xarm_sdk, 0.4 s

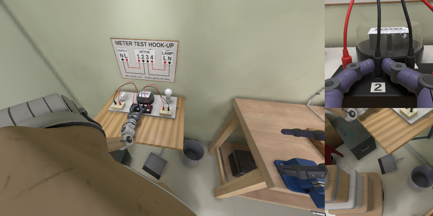R 356 -91 399, -6 73 -68, 98 -7 -16, 126, tips 0 -74 146, 0 74 147. L 399 592 61, 83 56 1, 56 -83 1, 5, tips 0 11 145, 0 -11 145. Base. Camera 76 55 647, 52 47 -71, 67 -75 0
right.set_servo_cartesian([355.6, -91.1, 399.4, -166.7, -45.6, 76.3])
right.set_gripper_position(850)
right.move_thumb(0.0, -74.4, 146.1)
right.move_index(0.0, 73.6, 146.7)
left.set_servo_cartesian([398.6, 591.9, 60.8, 23.9, -89.3, -169.9])
left.set_gripper_position(36)
left.move_thumb(0.0, 10.5, 145.1)
left.move_index(0.0, -11.5, 145.5)
base.move(0.0, 0.0, 0.0)

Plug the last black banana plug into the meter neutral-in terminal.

right.set_servo_cartesian([355.3, -91.5, 399.4, -166.7, -45.7, 76.3])
left.set_servo_cartesian([398.2, 591.7, 60.2, 21.9, -89.2, -167.8])
left.set_gripper_position(82)
left.move_thumb(0.0, 14.8, 145.4)
left.move_index(0.0, -15.8, 145.9)
base.move(-0.1, 0.1, 0.0)
